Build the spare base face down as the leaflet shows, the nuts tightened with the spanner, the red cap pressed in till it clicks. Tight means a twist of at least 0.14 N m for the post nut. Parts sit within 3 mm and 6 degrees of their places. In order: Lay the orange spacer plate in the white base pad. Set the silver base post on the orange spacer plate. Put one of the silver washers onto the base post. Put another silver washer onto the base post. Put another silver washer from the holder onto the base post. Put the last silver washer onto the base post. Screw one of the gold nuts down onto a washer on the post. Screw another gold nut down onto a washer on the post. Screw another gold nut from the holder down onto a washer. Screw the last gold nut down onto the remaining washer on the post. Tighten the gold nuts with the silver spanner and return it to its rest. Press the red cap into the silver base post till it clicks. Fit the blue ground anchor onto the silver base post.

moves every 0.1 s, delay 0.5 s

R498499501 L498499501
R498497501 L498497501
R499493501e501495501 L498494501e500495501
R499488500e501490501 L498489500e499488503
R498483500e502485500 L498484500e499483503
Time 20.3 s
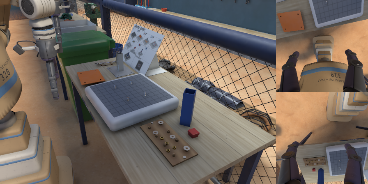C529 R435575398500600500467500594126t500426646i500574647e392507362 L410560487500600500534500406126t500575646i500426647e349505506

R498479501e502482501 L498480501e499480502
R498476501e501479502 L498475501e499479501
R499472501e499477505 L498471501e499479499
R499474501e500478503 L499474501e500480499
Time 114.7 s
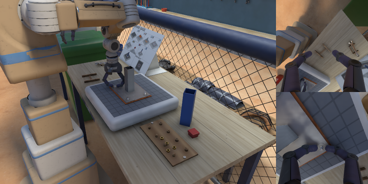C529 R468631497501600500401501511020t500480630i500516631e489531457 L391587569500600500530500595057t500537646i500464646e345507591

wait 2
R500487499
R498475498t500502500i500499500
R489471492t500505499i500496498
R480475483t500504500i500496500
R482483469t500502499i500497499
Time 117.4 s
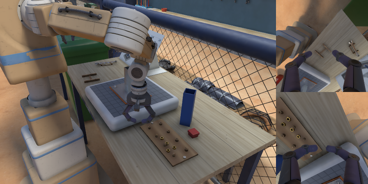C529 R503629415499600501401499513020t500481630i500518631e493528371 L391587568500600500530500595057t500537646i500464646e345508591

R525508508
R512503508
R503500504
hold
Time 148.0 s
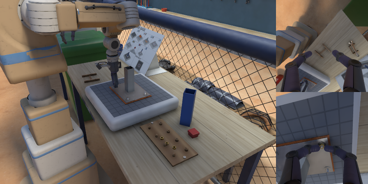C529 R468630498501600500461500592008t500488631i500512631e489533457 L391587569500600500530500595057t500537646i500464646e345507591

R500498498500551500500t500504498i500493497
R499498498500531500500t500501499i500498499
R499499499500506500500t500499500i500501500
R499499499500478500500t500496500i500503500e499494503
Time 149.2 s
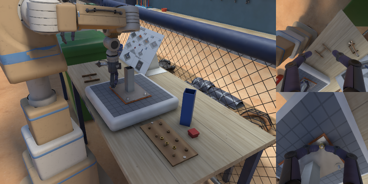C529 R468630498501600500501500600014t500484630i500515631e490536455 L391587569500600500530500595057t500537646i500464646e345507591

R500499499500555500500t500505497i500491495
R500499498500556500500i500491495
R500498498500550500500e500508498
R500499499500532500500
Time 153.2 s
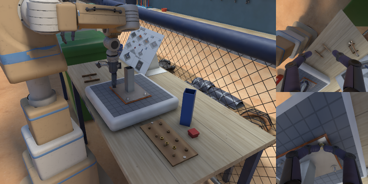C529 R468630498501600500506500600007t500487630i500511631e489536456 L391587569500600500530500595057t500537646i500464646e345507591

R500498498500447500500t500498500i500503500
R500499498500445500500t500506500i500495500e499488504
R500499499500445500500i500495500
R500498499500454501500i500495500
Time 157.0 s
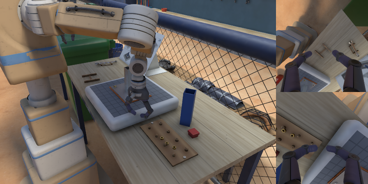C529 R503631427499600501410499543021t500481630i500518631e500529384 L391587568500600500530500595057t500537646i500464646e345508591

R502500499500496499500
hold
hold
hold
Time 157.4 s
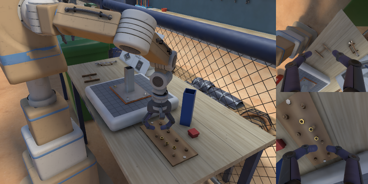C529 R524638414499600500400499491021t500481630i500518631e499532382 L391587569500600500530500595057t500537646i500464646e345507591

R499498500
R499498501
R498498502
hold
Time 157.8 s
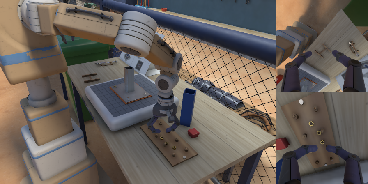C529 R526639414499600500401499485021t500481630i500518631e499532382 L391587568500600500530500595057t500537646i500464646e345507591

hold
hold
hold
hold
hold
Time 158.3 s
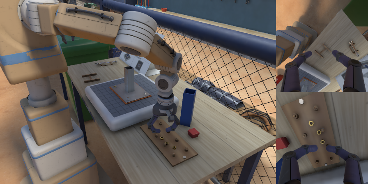C529 R526638414499600500401499485021t500481630i500518631e499532383 L391587568500600500530500595057t500537646i500464646e345507591

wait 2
R498506499
R497514499500499499500
R497515500
R498511500
R498510499
R499509500
R499505500
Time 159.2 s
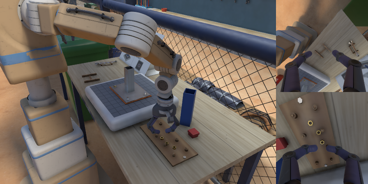C529 R525642414500600500401500484021t500481630i500518631e499534384 L391587569500600500530500595057t500537646i500464646e345507591

hold
hold
Rt500506500i500495499
hold
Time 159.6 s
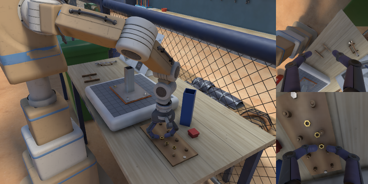C529 R525647414500600500401500484021t500481630i500518631e500537386 L391587569500600500530500595057t500537646i500464646e345507591

Ri500495500
Rt500503500i500495500
Rt500502500i500495500
Rt500498500i500499500
Rt500500499i500497498
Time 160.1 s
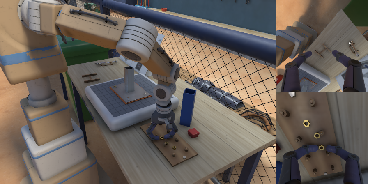C529 R525648414500600500401500484016t500484630i500516631e500537386 L391587569500600500530500595057t500537646i500464646e345507591

Rt500501498i500496497
Rt500504498i500495497
Ri500496499
R499497500
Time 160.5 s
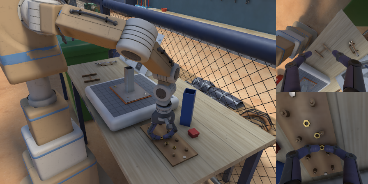C529 R525648414500600500401500484009t500487630i500512631e500537386 L391587569500600500530500595057t500537646i500464646e345507591

R499496499i500496498
R499495500t500504498i500494497
R499493500i500493496
R499492500
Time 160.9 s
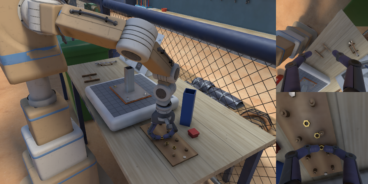C529 R525648414500600500401500484008t500487629i500511630e500537386 L391587569500600500530500595057t500537646i500464646e345507591

hold
R499497500
hold
hold
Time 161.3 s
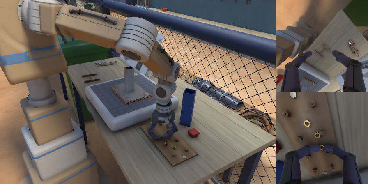C529 R525646414500600500401500484007t500487629i500511630e500536385 L391587569500600500530500595057t500537646i500464646e345507591

R497487502500499500500
R493476507500497500500
R484476521500491500500
R474480536500485500500
R468483544499481500500
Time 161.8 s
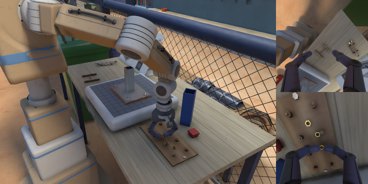C529 R525645414500600500401500484007t500487629i500511630e499535385 L391587569500600500530500595057t500537646i500464646e345507591

R466484546499480500500e511493530
R464483549500479500500e511493536
R465484547500479501500e510493540
R464484547500479501500e508495546
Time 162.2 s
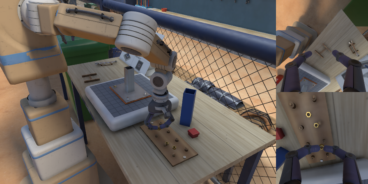C529 R518636423500600500404501471007t500487629i500511630e500531385 L391587568500600500530500595057t500537646i500464646e345507591

R465484546500480501500e505495548
R467484544500481501500e502492547
R472488537500484500500
R480498525500488500500
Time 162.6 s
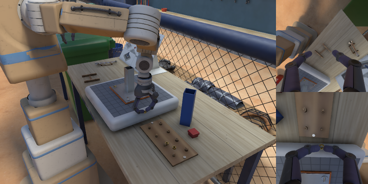C529 R505630441501600500416501446007t500487629i500511630e503529394 L391587569500600500530500595057t500537646i500464646e345507591

R490507513501494501500
R496507504
hold
hold
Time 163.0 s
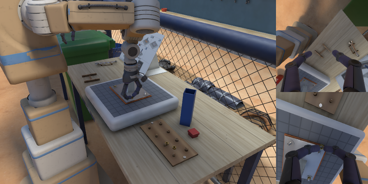C529 R491624460500600500435500424007t500487629i500511630e505527415 L391587569500600500530500595057t500537646i500464646e345508591

hold
hold
hold
hold
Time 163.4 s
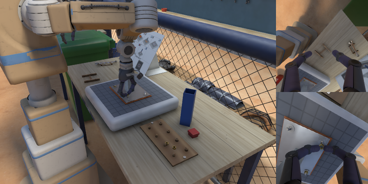C529 R487626466500600500442500419007t500487629i500511630e504528423 L391587569500600500530500595057t500537646i500464646e345508591

R500499498
hold
hold
hold
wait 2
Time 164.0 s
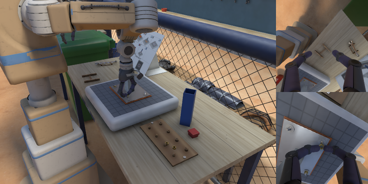C529 R487626465500600500442500419007t500487629i500511630e504528423 L391587569500600500530500595057t500537646i500464646e345508591

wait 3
R499500499
hold
R500501499
R500503499
R500503499
R499503499
R499503499
R499503499
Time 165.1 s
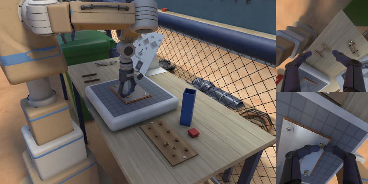C529 R487626465500600500442500419007t500487629i500511630e504528423 L391587569500600500530500595057t500537646i500464646e345508591

hold
hold
Rt500505498i500492496
hold
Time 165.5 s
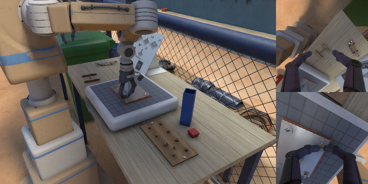C529 R487628465500600500441500419007t500487629i500511630e504530423 L391587569500600500530500595057t500537646i500464646e345508591

R500499499500503499500
R500499499500523499500
R499499499500544500500
R500499499500553500500
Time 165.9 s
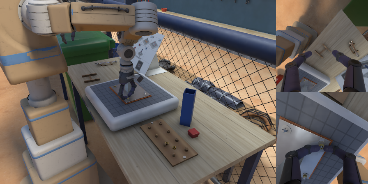C529 R487629465500600500442500419007t500487629i500511630e504530423 L391587569500600500530500595057t500537646i500464646e345508591

R500500499500555500500e499505501
R500499499500555500500
R500499499500554500500
R501499499500555500500
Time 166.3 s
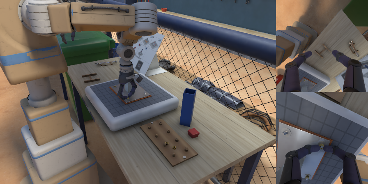C529 R487629465501600500430501428007t500487630i500511630e504531423 L391587569500600500530500595057t500537646i500464646e345508591

R501499499500555500500
R501499498500555500500e500504497
R501499498500551500500t500503498i500493497e500497502
R500500498500531500500t500501499i500497499
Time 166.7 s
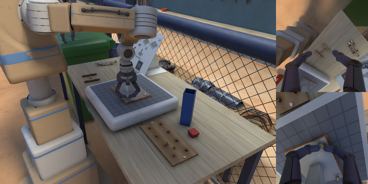C529 R487629465500600500401500512007t500487630i500511631e504534422 L391587569500600500530500595057t500537646i500464646e345507591

R500500498500507500500t500499500i500501500
R500499497500479500500t500496500i500503500e500496503
R500499498500456500500i500503500
R499499499501447500500
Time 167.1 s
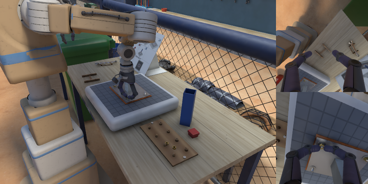C529 R487629465500600499441500581007t500488630i500512631e504536422 L391587569500600500530500595057t500537646i500464646e345507591

R499499499501446500500i500501500e500493504
R499499499500445500500
R499499499500445500500
R499498500500446500500
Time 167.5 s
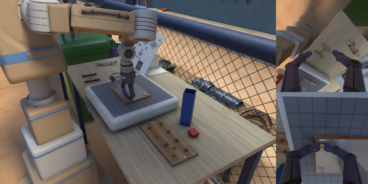C529 R487629465500600499444501583010t500487630i500513631e504535422 L391587569500600500530500595057t500537646i500464646e345507591

R499499499500445500500t500506500i500495500e500493504
R499499499500445500500
R500498499500449500500i500494500
R499499499500469500500t500500499i500499499
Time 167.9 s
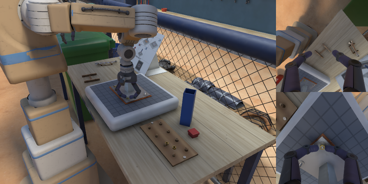C529 R487630465500600500400500506015t500484630i500515631e504531423 L391587569500600500530500595057t500537646i500464646e345507591

R499500499500494500500t500501498i500496497
R499500499500521500500t500502497i500495496e500502500
R499499499501543500500t500503498
R500499499501553500500t500504498i500494497
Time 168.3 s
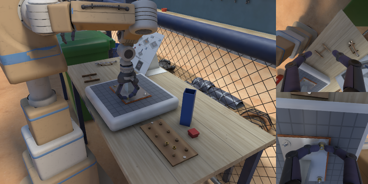C529 R487629465500600500421500438009t500487630i500512631e504529424 L391587569500600500530500595057t500537646i500464646e345507591

R500499499500555500500t500505498e500504499
R500499499499556500500i500493496
R500499499500556500500i500492496
R500499499500556500500
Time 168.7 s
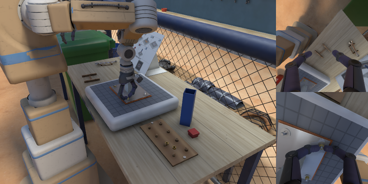C529 R487630465500600500431500428008t500487630i500511630e504529425 L391587569500600500530500595057t500537646i500464646e345507591

R500499498500556500500
R500499498500555500500
R500499498500551500500t500503498i500493497e500503498
R500499498500531500500t500501499i500498499
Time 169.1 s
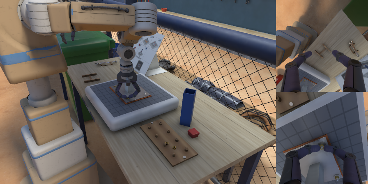C529 R487630465500600500400500500008t500487630i500512631e504531424 L391587569500600500530500595057t500537646i500464646e345507591

R500499498500506500500t500499500i500501500
R500499498500478500500t500496500i500503500
R500499498500456500500
R499499499500446500500
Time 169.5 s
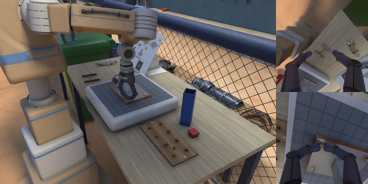C529 R487630465500600500441500581007t500488630i500512631e504535421 L391587569500600500530500595057t500537646i500464646e345507591

R499499499500446500500i500501500
R499499500500446500500e500492506
R499499499500445500500
R499499499500445500500
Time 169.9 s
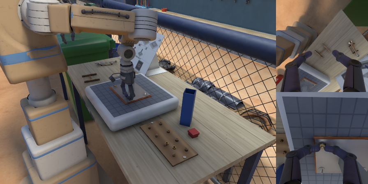C529 R487629465500600500444500583010t500487630i500513631e504534422 L391587569500600500530500595057t500537646i500464646e345507591

R499499499500445500500t500505500i500494499
R500498500501445500500e499491506
R500498499501449500500i500495500
R499499499500469500500t500499500i500499500
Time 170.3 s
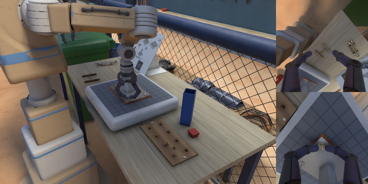C529 R487630465500600500400500506015t500484630i500515631e504531423 L391587569500600500530500595057t500537646i500464646e345508591

R499499499500493500500t500501498i500496497
R500499499500522500500t500502498i500495497
R500499499500543500500
R500499499500553499500t500504498i500494497
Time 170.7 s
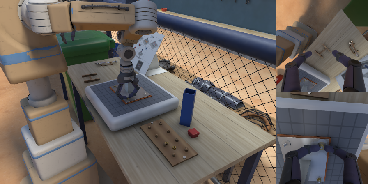C529 R487630465500600500421500438009t500487630i500512631e504529425 L391587569500600500530500595057t500537646i500464646e345507591

R500499499500556499500i500493496
R500499499500556500500t500505498i500492496e500505499
R500499499500555500500i500491495
R500499498500555500500
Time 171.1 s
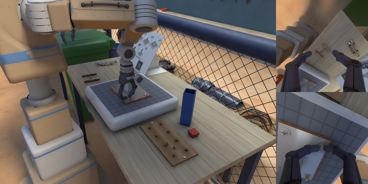C529 R487630465500600500424500435008t500487630i500511631e504529424 L391587569500600500530500595057t500537646i500464646e345507591

R500499498500556500500
R500499498500556500500e500505497
R500499498500552500500
R500499498500532500500
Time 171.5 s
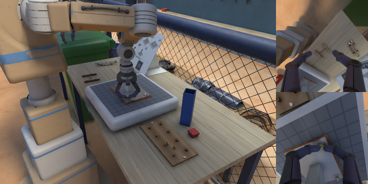C529 R487630465500600500401500511007t500487630i500511631e504532423 L391587569500600500530500595057t500537646i500464646e345507591

R501499498500511500500
hold
hold
R500499499500500500500
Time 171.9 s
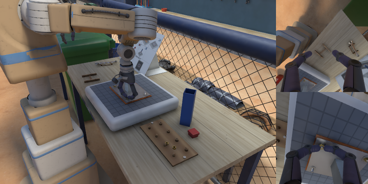C529 R487629465500600500441500581007t500488630i500512631e504535422 L391587569500600500530500595057t500537646i500464646e345507591

hold
hold
hold
R500499499500500500500
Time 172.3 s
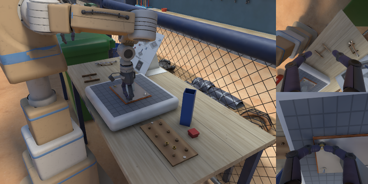C529 R487630465500600500458500591007t500488630i500512631e504535422 L391587569500600500530500595057t500537646i500464646e345507591

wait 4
R500499499500498500500t500502499i500496498
R500499499500493500500t500499500i500501500
R500499499501475500500t500497500i500502500
R500499499501456500500t500496500i500504500
R499499499500448500500i500503500
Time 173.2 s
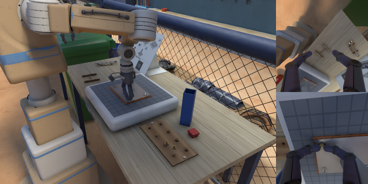C529 R487630465500600499459501591007t500488630i500512631e504535422 L391587569500600500530500595057t500537646i500464646e345507591

R499499499500446500500t500499500e500492506
R499499499500446500500
R499499499500444500500
R499499499500445500500
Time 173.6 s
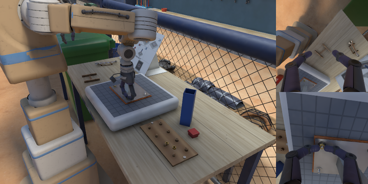C529 R487630465500600500429500570011t500485630i500513631e504534422 L391587569500600500530500595057t500537646i500464646e345507591

R499498499500446500500t500506500i500494500
R499498499500445500500e500491504
R499499499500450500500
R499499499500469500500t500500499i500498499
